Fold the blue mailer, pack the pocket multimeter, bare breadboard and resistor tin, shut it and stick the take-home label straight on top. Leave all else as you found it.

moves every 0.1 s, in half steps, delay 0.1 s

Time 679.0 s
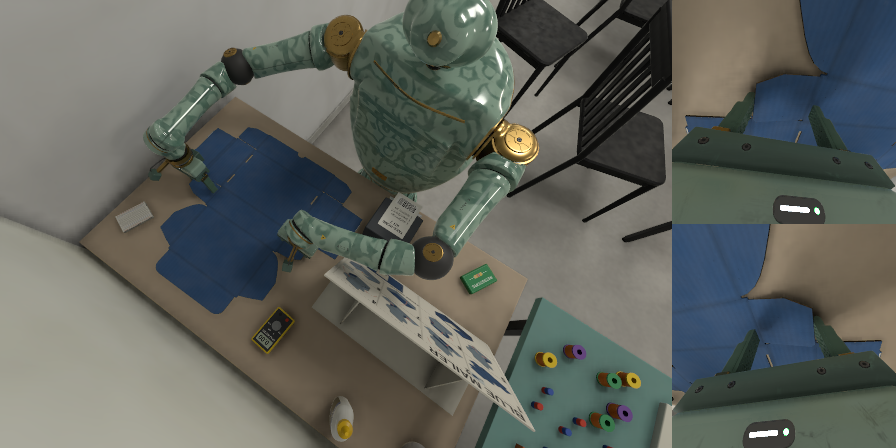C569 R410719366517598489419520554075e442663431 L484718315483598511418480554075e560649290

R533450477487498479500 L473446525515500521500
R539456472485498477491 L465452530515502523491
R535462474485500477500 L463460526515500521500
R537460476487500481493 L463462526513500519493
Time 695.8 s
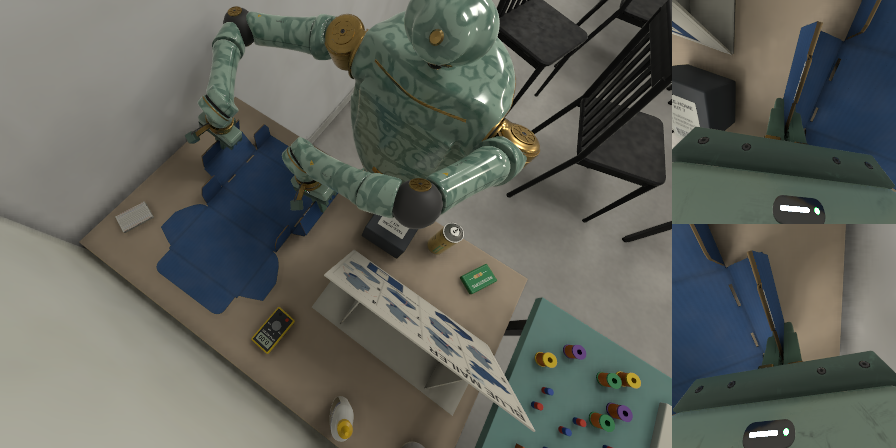C569 R425701391476596515421471554003e443652455 L503701338523596484420528553003e545623308

hold
hold
R506512494
R502512498496500492540 L496510504506500508540
R481508511487500477540 L515506489513500519540
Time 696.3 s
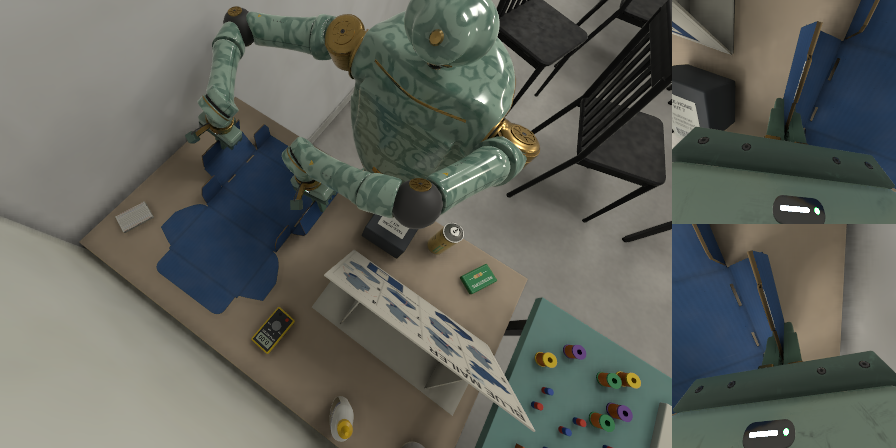C569 R425702391477596515420473554005e443652455 L503702339522596485420527553021e545623308

R455494530478498465540 L537496472521500531540
R456462534477488467540 L551476474523500533537
R471440531485476477535 L551464486519500527500
R491430520494462490500 L540446506509500514500e558474463
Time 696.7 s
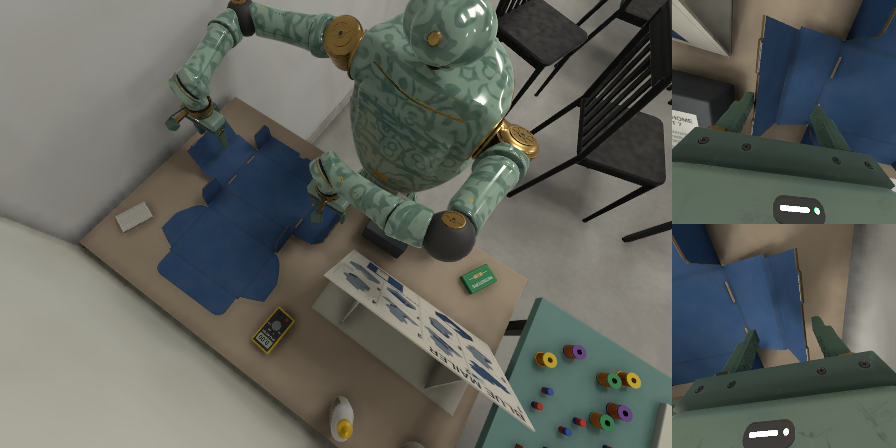C569 R417696397498600501413498549080e446647463 L512698334502600498417502556080e562622290

R508432510498450496500 L529434525e524460495
R530456497500438500500 L518442547e495456520
R545484488500426500500 L509460564500500498500e472462537
R553504482502422500500 L499484578
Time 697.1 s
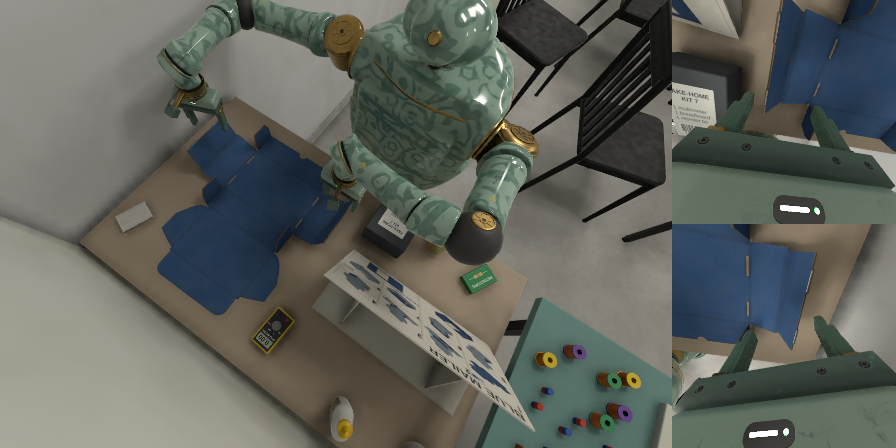C569 R423687397500600499400500506080e446645464 L516687343499600500417500556080e563614292

R553510480502420500505 L490500586502500498496
R549514482500422502500 L488512588500500500500
R547516482498422502510 L488520584498500502473
R541524482498422504500 L485536569494500506500
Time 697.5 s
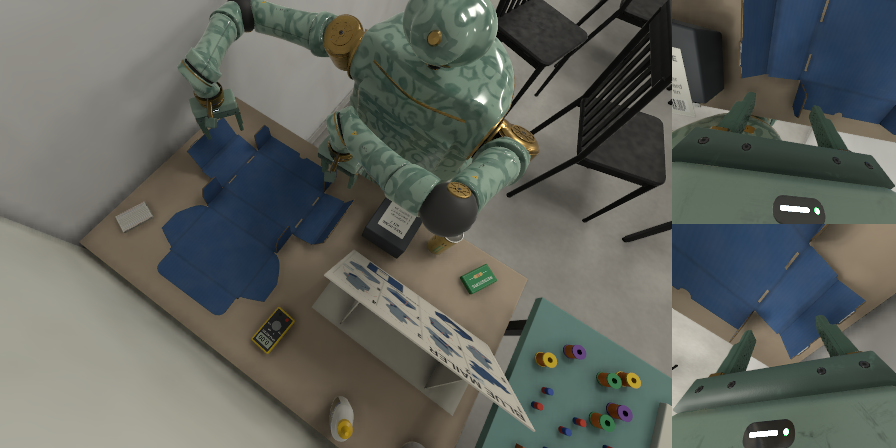C569 R433689393499600499413499450095e446647464 L513689361500600499417500556049e551612305

R535530482496424506504 L480552553492500508489
R523526487496442504500 L482548535494500506500
R514518493498464502500 L489534520494500506500
R508508496498482502500 L496516508
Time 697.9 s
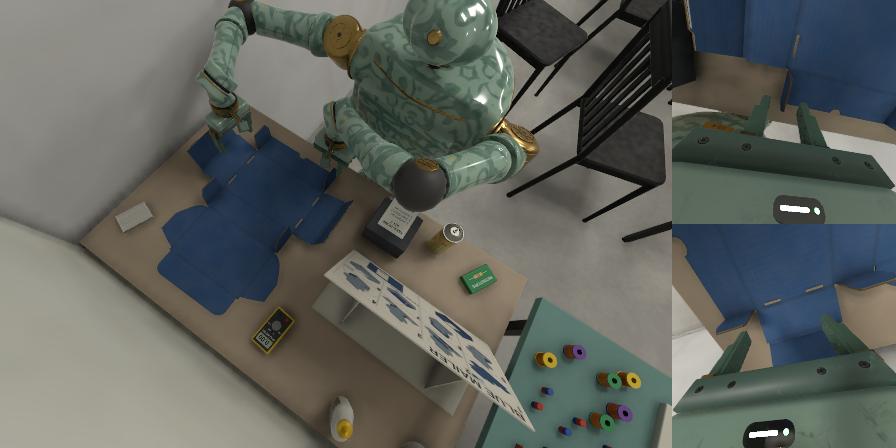C569 R438695390497600496442495419099e446649464 L510698369496600493417500555038e543615315

R504502498
L500500500
hold
hold
R504496496 L498500498498502496500
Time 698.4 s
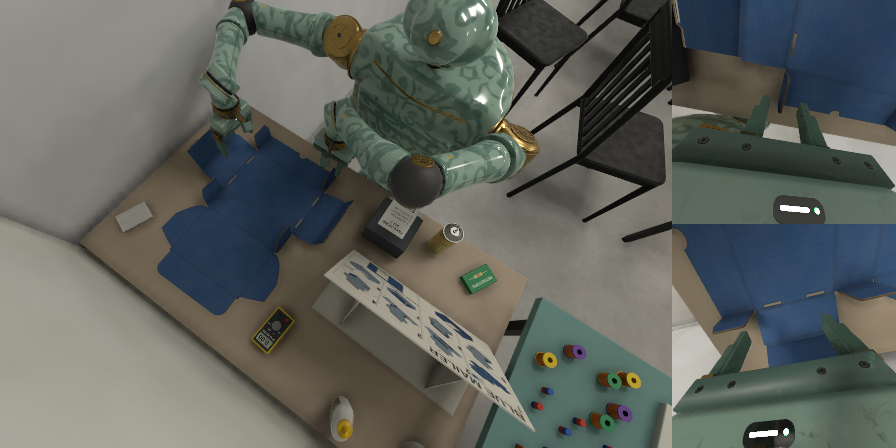C569 R438695390497600495444494417099e447649464 L509699369495600493417500555038e543615315

R506496494500502498500 L494506494498502494486
R504498494 L494530494e492528500
R502498498 L498550494500500498496e488538499
L500548496e490534500
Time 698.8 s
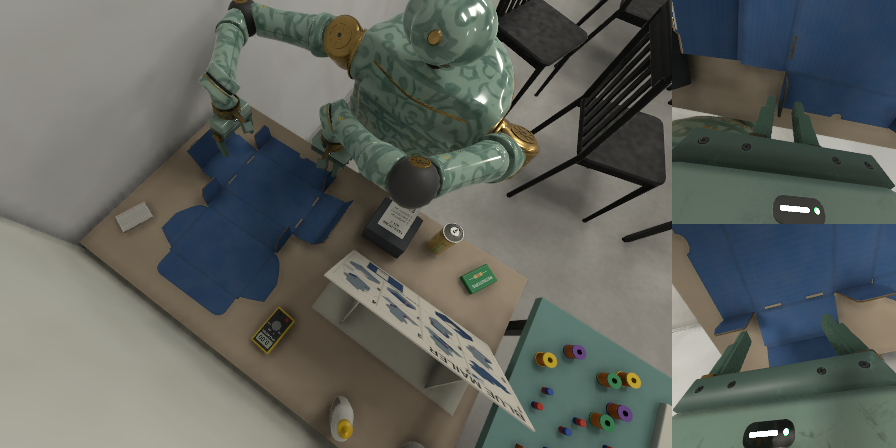C569 R439695389497600495444495418099e446650463 L508703368498600492417503556020e541620316

L500530498e494522500
L502514500e496512502
Le500504498
L500500500
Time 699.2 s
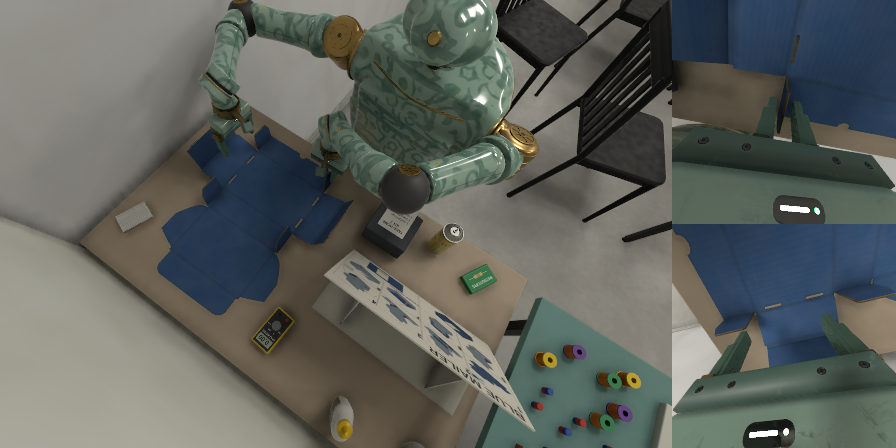C569 R439695389498600495444495418099e446650463 L509709368498600492417503556020e540623316

L500500500500500500480
hold
hold
hold
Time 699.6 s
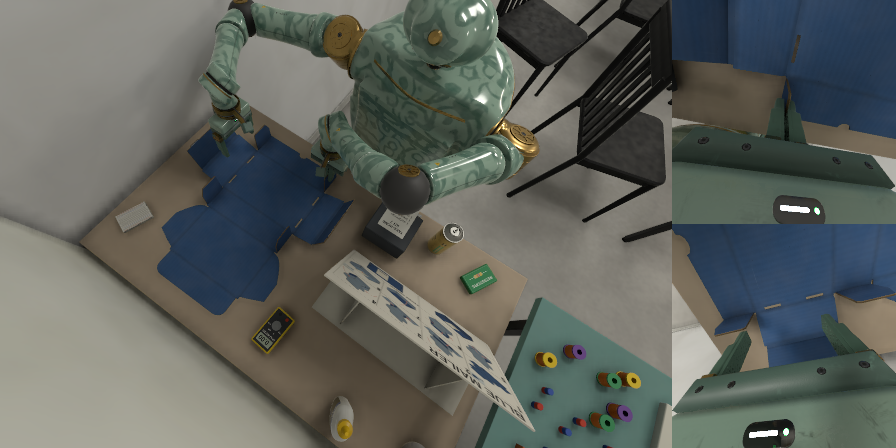C569 R439695389497600495444495418099e446650463 L509709368498600492417503556002e540623316

L500498500502500500500
L496496494512500493500
L493494488525500483500
L489494483531500479500
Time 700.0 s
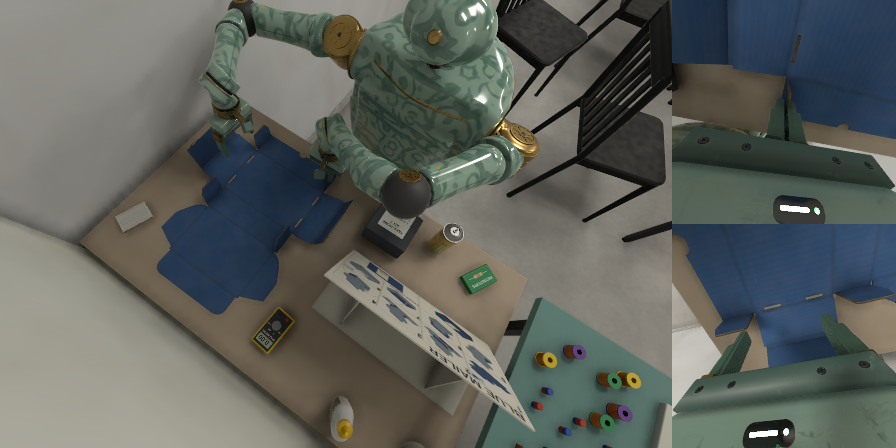C569 R439695389497600495444495418099e446650463 L508708366504600501417503556002e542626311

L489494483531500479500
L489496483531500479500
L489498483531500477500
L489500483531500477500
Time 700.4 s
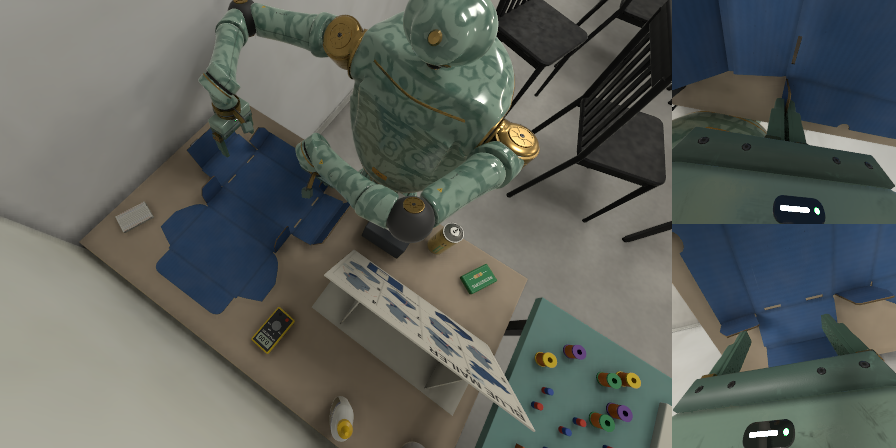C569 R439695389497600495444495418099e446650463 L505707363519595523418503558002e546635304

L489502485531498477500
L491504486531498477500
L491506486531498477500e502560502
L491506486531498479500e500566508
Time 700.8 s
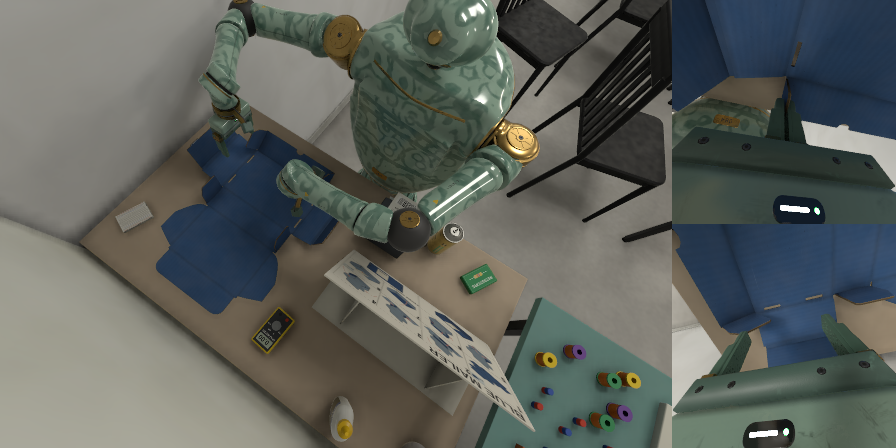C569 R439695389497600495444495418099e446650463 L503707359534583544418503558002e546646303

L491508486531500479500e497568518
L491508488531500477500e495580532
R500504500 L490508490529500479500e496596548
R500520500 L496510494519500487500e500572538
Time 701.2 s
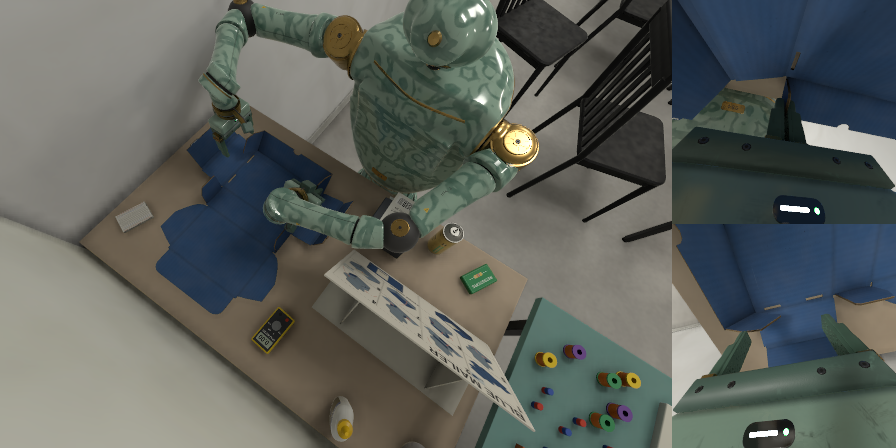C569 R439695389497600495444495418099e446650463 L501708356544568559419502558002e546657307

R502534500
R502530500
R502520500
R500516500
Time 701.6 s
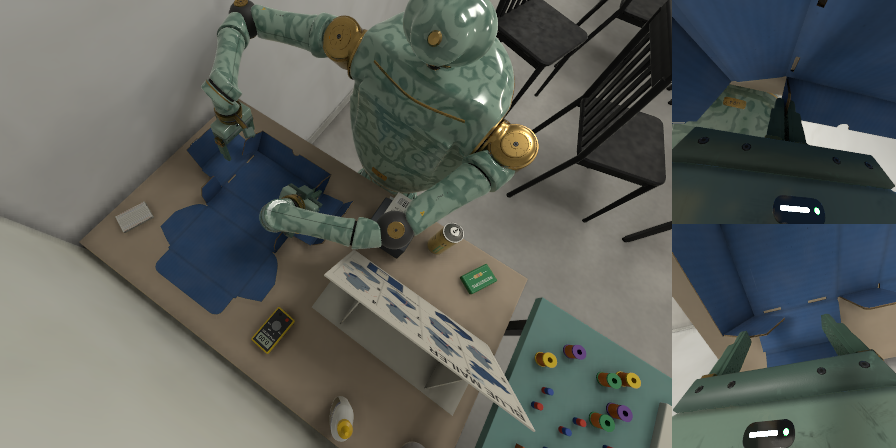C569 R439699389498600496444495417099e446651463 L500709356546563563418501558002e546666311

R498516498 L502504502498500500528
R492516492494500504500 L494500492494502502500
R489514485490500508500 L485494481488502507515
R489512483488500507500 L474488465477500515500
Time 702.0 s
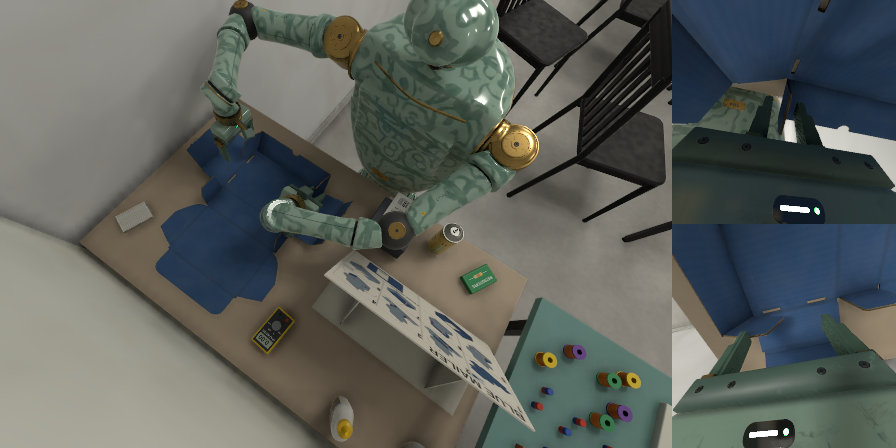C569 R438700388497600495444494417099e446652462 L499709354544566560419501558032e545665311

R489512483488500507500 L466484452471498519500
R491512486488500509500 L462482446471498523500
R491510488486500509500 L460482446471500523503
R493510488486500509500 L462484446469500523500
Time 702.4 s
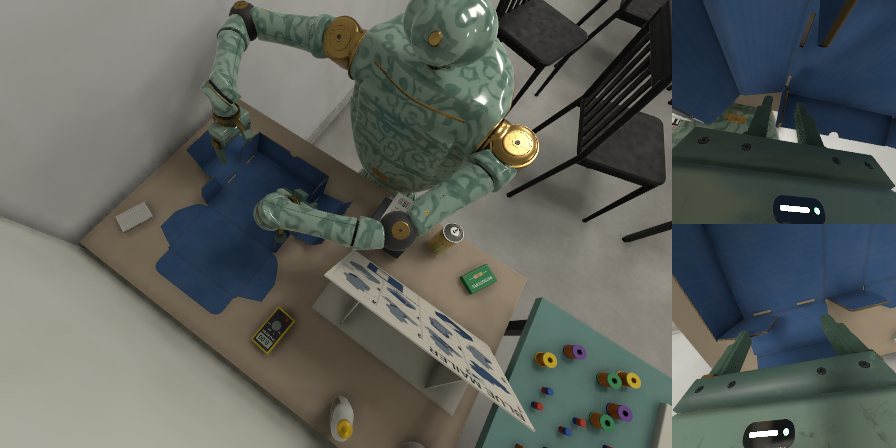C569 R437699385493599489444487418098e446652463 L492705343532583545418501557035e545658308

R493512488486500509500 L462482446469498523500
R492512490488500509500 L462482446469498523500
R492512490488500507500 L462484446471500521503e500484496
R492512490488500507500 L460494446475500519500
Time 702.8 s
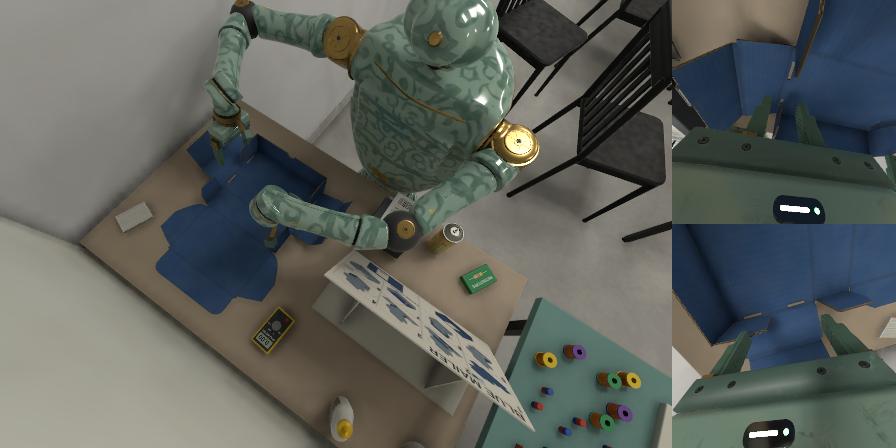C569 R435699382488598483445479419098e447652464 L484702331518595525417500556038e545652306

R492512490488500507500 L460506444479498515500
R492512490488500507500 L460524444486498509500
R494514492488500507500 L462536448494500506500
R494514494490500506500 L472536459
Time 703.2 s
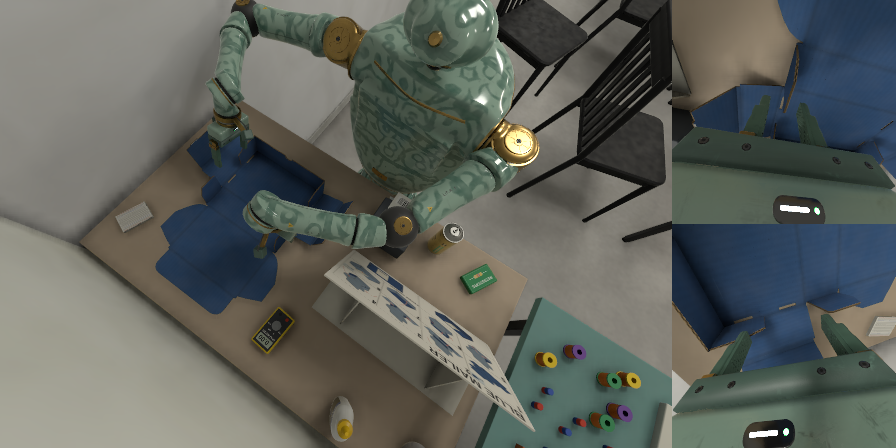C569 R433700380484596476446471421097e448652466 L476706319510598515417500556038e542653310

R496514496494500504500 L483526473
L490514490498500500500
R502510500 L496504500
hold
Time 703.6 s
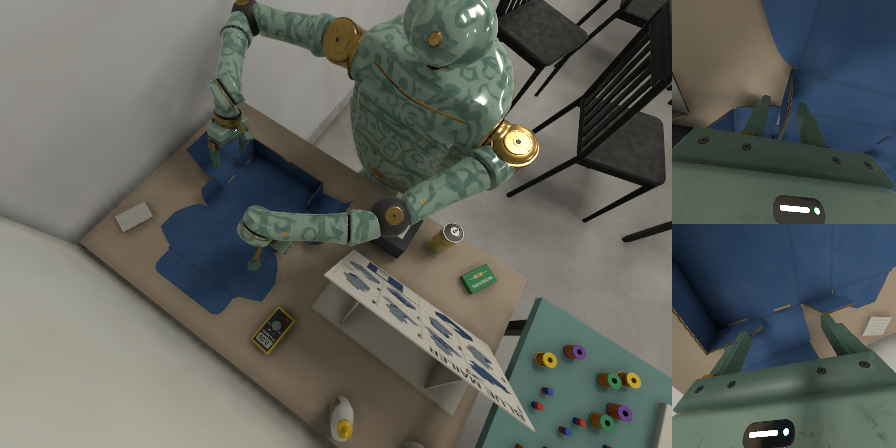C569 R432701379482595474446468422097e448652466 L474709315510598515417500556038e540653315

hold
R500510504498502500500 L492498500500502500476
R498512506498504500500 L488494499498502498462
L490494502498502498500
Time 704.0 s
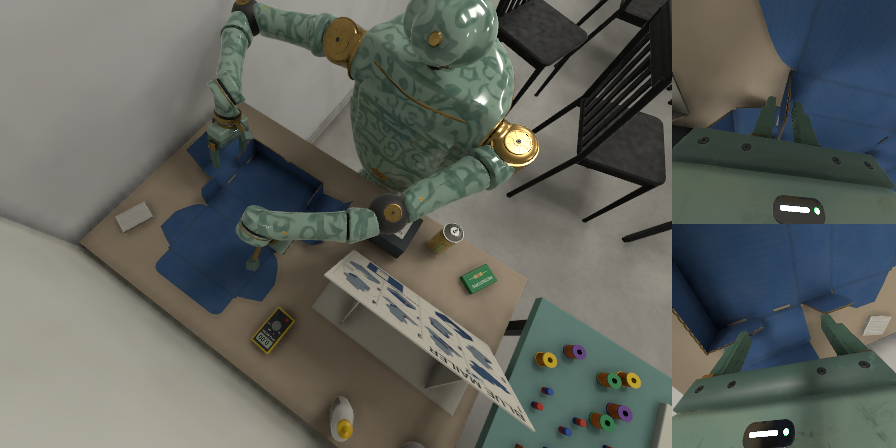C569 R432701379482595474445468422097e448651466 L472708315511598514418501557002e538651318

L496498502
hold
L500498502498500502500
L502494506490500508500
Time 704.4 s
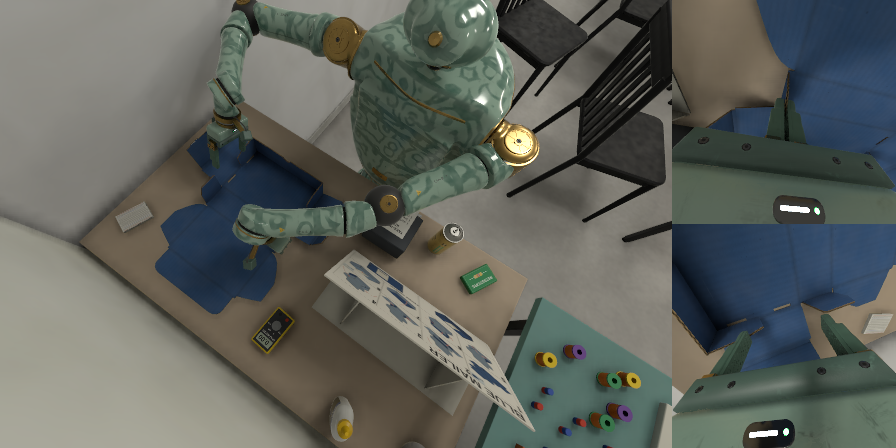C569 R432701379482595474445468423097e448651466 L472708315511599513418501557002e537651319

L504490510481500515500
L507488514475500519500
L509486516471500519500
L511486519469500521500
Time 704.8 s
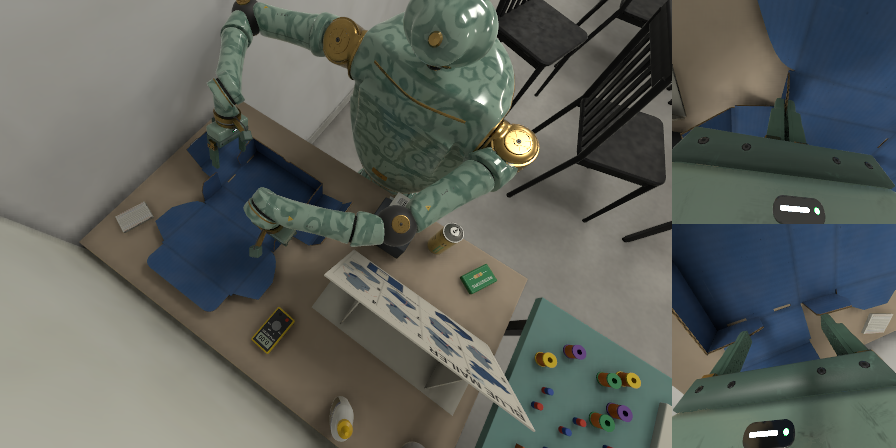C569 R432701380482595474445468423097e448651466 L474706318499600495418502557002e544653307

L513488521469500523500
L513490521467500523500
L511490523467500521500
L511492523467500521500
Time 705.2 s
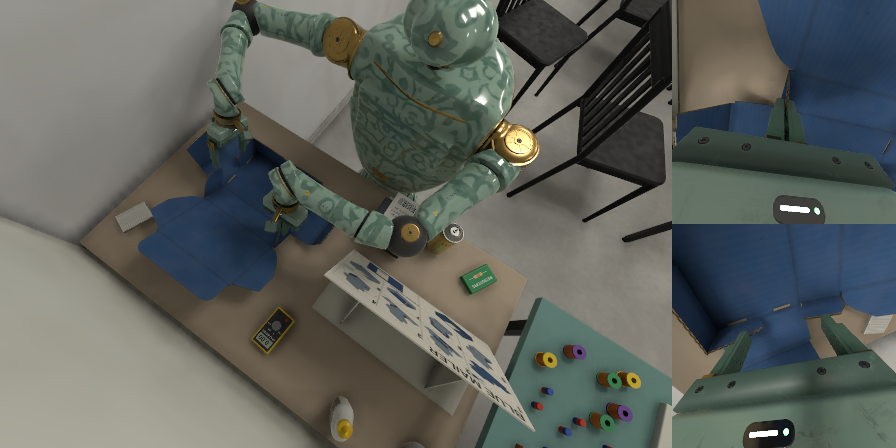C569 R432701380482595474445468423097e448651466 L477704322484595472417503556002e547651302

L513494523469500521500
L513496523469500523500
L513498523467498523500
L513500525467498523500
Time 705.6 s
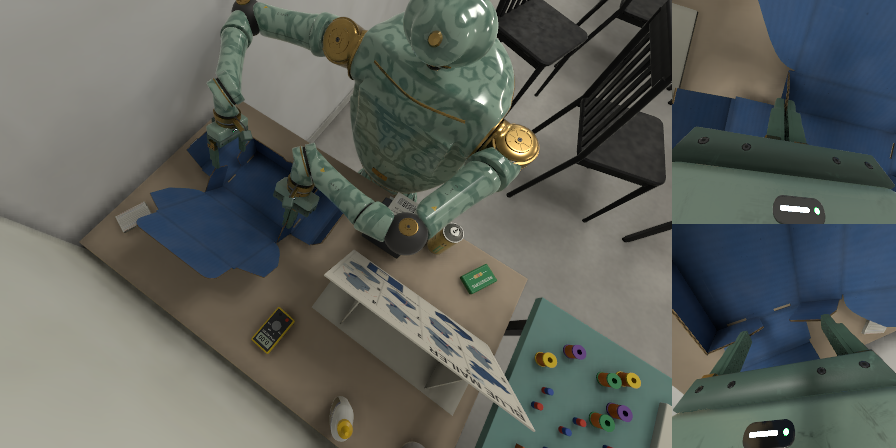C569 R432701380482595474445469422098e448651466 L479703326472583452416503555002e547648303

L511502523469500521500
R500514502502500500500 L509502518475500517500
R500518500508500494500 L503500512488500509500
R500522500514500491500
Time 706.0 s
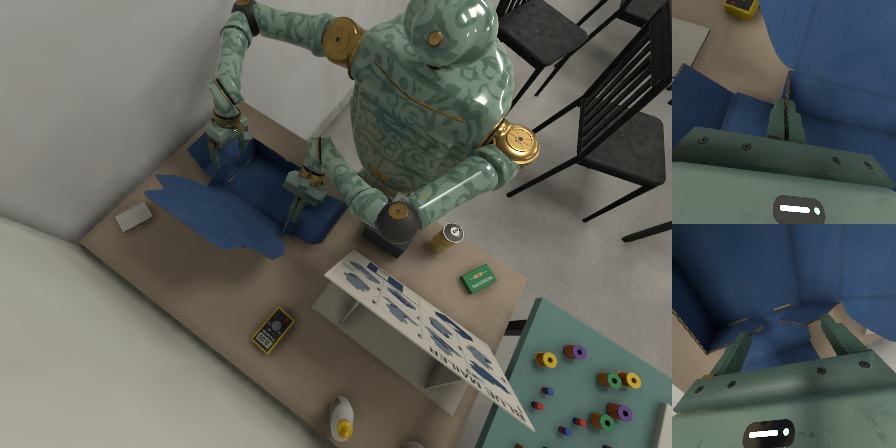C569 R432701380483596476445470422097e448652466 L482704329462567436416503553002e542646309

R500524500517500489500
R500522500512500491500 L500500502
hold
L505488514498500502534
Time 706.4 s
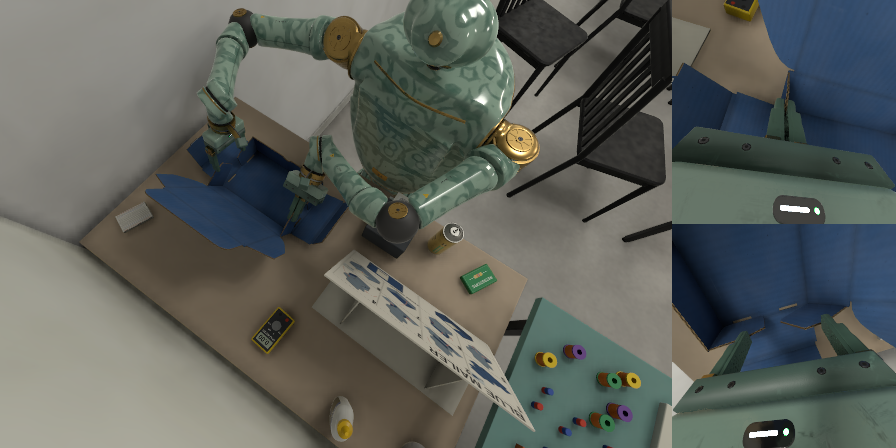C569 R432702380490598486443482419098e446656459 L482704330462567437416503554002e542646309

L520462537
R502518502502500498494 L532450545504500500534
R502520506 L537464524514502499500e513476479
R502520506502502498492 L536482500524504495500
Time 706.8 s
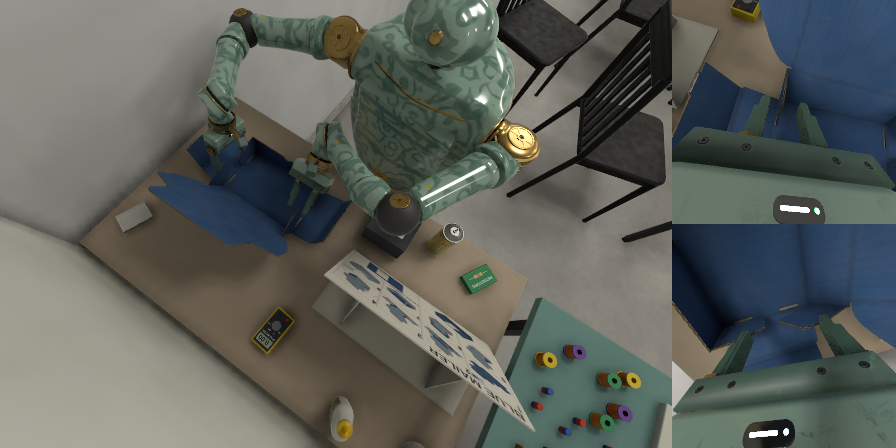C569 R432702380490598485444482419092e446656459 L487696337462569438416502554038e541640311

R504520506 L537488488526504495500
R502520504504500498494 L537488488526504493504
R504520506 L536488490526504493500
R502520504504500496494 L534490490526504495500
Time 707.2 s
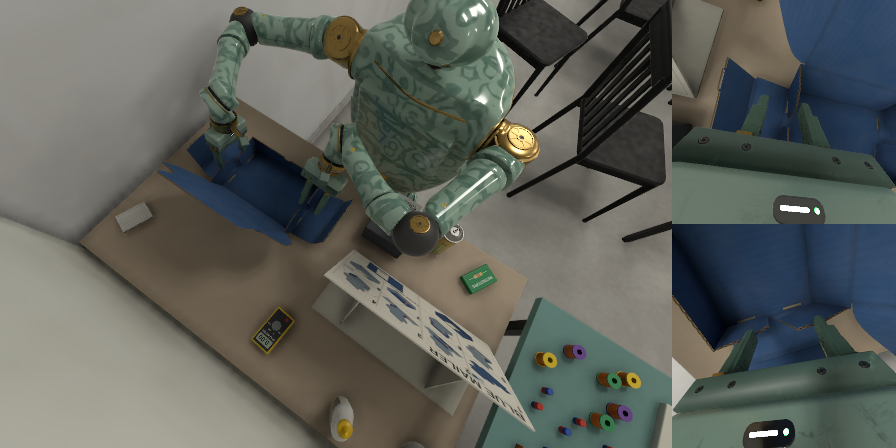C569 R433703381490599486443483420080e446655460 L496693335463582456418493557042e551640297

R504520504 L537490488524504495500
R502520502504500496495 L541492484522502497503
R504522504506500494500 L545496476518502499500e562520453
R504520504506500496494 L550502466514502503500e570526455
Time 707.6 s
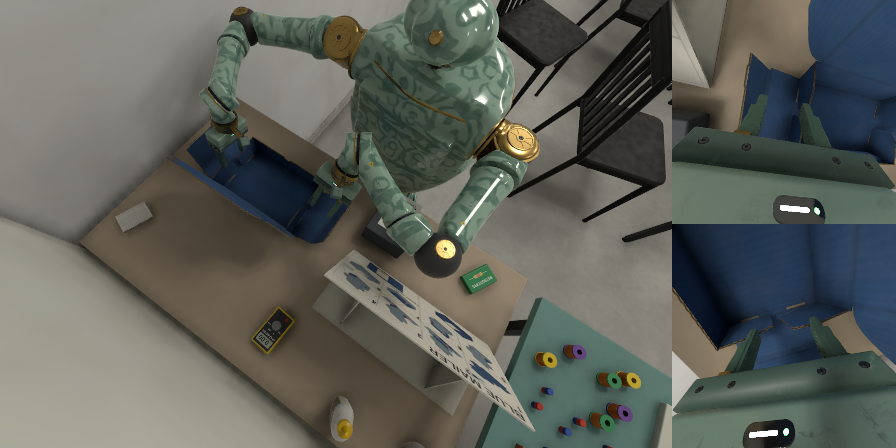C569 R434703382492599489443486419068e446655460 L505691332463588471419485557045e563644287

R504522504506500494500 L554506458510500504500e578526455
R504520502506500494495 L558506457506498506500e584524458
R504522504506500494500 L558506457506500506500
R504520502508500494495 L552512458504500506500
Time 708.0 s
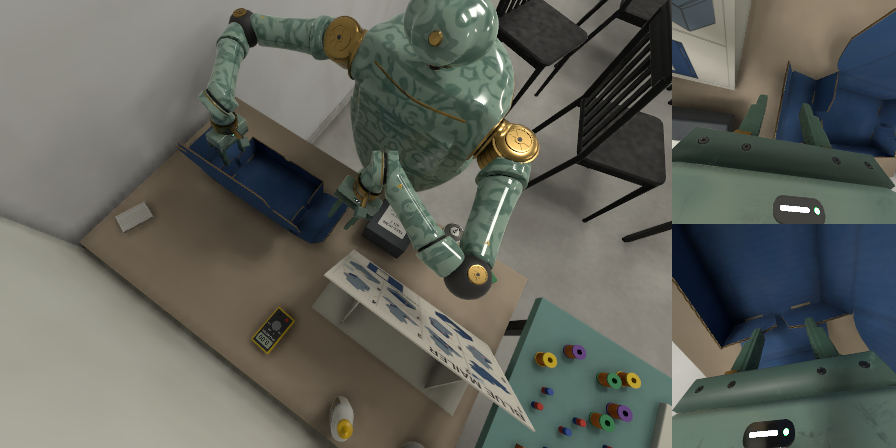C569 R434704383494600492443491419058e445656459 L518692323458588476420477556045e582649278

R504522504510500492500 L544528466504500506500
R502520502508500492500 L529536477
R502520502506500494500 L513534489
R502520502504500494500 L502524496
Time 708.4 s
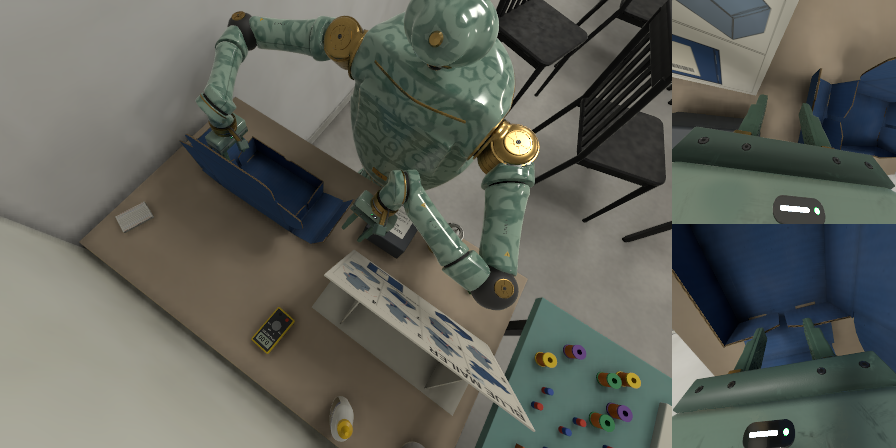C569 R435705384498600498442497418052e445656456 L525698318456587478421474556045e595656275

L498512498
hold
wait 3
L496500500
L494500500
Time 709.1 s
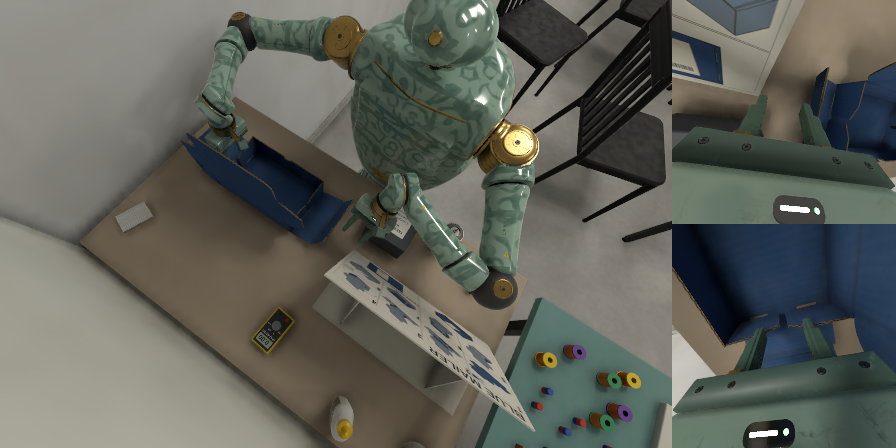C569 R435705384499600498442498418052e445656456 L525700318456587477421474556045e595658276

hold
hold
hold
L485538517504498504500
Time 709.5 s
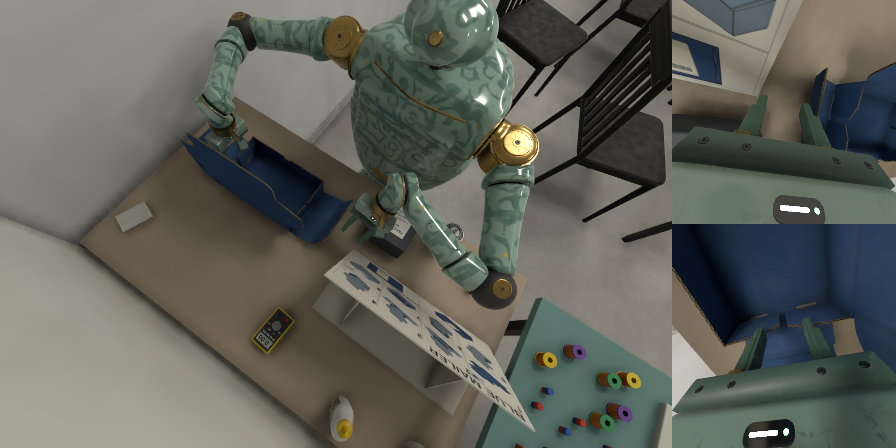C569 R435705384499600498442498418051e445656456 L525700318456587477421474556045e595658276

R500520502 L472568537504496506500
R500520504502498498500 L462552542504496504500
L456510538
L456482534
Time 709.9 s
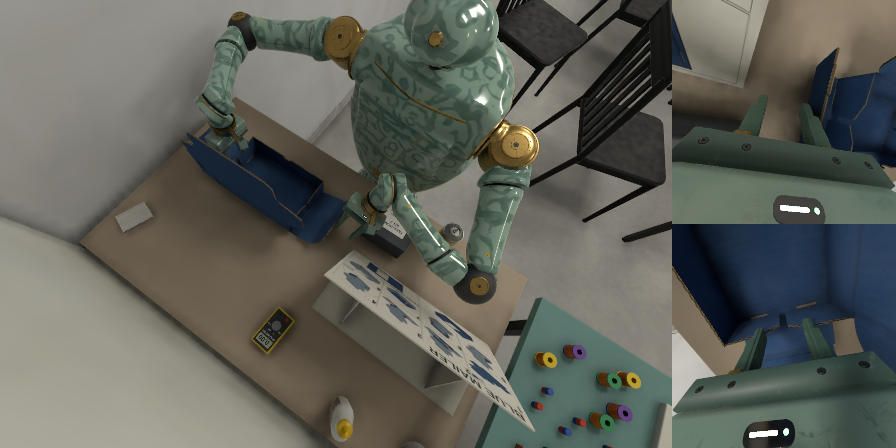C569 R435705384499600498443497418051e445656456 L518709325454586478421471553045e586666280

L457472530
R500522504 L457470528
R500522506504498498500 L457472530
L455476532
